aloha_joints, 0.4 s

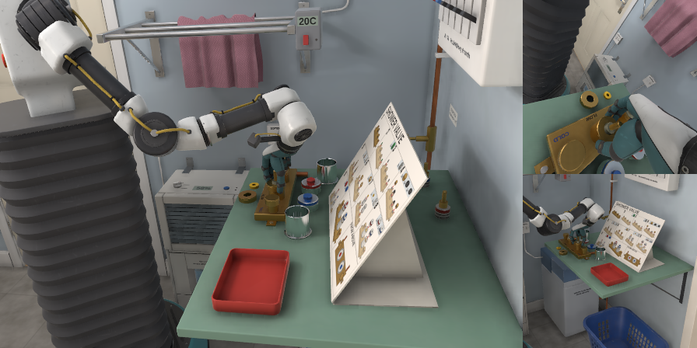R joints 29 28 72 63 -105 -89, 461 -343 63, 0 0 -100, 0 100 0, 43, tips 19 17 125, 23 75 126, 5 75 125, -9 40 59, -21 40 54. Torso joints 449. Base. Camera 28 -1309 592, 34 84 -43, 91 -41 -7
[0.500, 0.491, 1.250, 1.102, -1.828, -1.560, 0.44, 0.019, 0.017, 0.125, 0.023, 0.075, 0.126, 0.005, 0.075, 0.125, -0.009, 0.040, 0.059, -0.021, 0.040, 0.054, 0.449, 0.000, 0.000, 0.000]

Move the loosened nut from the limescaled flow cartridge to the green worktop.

[0.515, 0.486, 1.238, 1.094, -1.850, -1.581, 0.29, 0.016, 0.048, 0.116, 0.022, 0.057, 0.122, 0.006, 0.060, 0.121, -0.010, 0.041, 0.057, -0.021, 0.041, 0.052, 0.449, 0.000, 0.000, 0.000]
